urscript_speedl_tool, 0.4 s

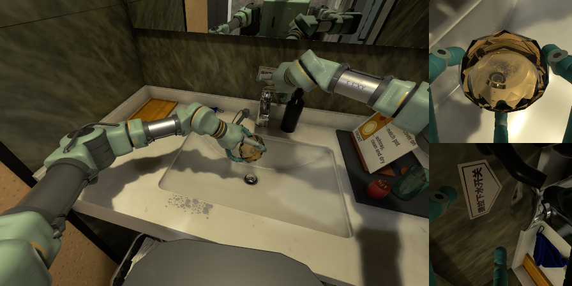R 223 295 654, -1 50 87, -61 68 -40, 104, tips 0 -60 146, 52 30 147, -52 30 147. L 128 468 492, 73 66 20, 60 -46 -66, 95, tips 0 57 147, 44 -25 147, -51 -28 147. Base. Head 8 42. Camera 494, 0 67 74, 100 0 0

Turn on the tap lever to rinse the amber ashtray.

speedl(in_tool([0.000, 0.000, 0.000, 0.00, 0.00, 0.00]), a=5) # right
rq_move(68) # right
set_thumb([0.000, 0.000, 0.000]) # right
set_index([0.000, 0.000, 0.000]) # right
set_middle([0.000, 0.000, 0.000]) # right
speedl(in_tool([0.072, -0.013, 0.041, 0.00, 0.00, 0.00]), a=5) # left
rq_move(112) # left
set_thumb([0.000, 0.000, 0.000]) # left
set_index([0.000, 0.000, 0.000]) # left
set_middle([0.000, 0.000, 0.000]) # left
set_base([0.000, 0.000, 0.000])
set_head([0.00, 0.00])
